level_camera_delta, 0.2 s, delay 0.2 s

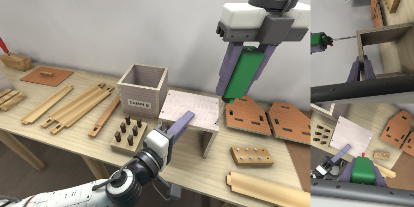R 179 211 276, 0 100 2, 100 0 1, 42. L 103 342 305, 65 0 76, 0 100 0, 12. Base. Head 0 43. Camera 498, 0 68 73, 100 0 0

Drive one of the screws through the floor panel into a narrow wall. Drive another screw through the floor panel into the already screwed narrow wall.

R501518502499501501490 L500512501498500501488 B500500500 E501500
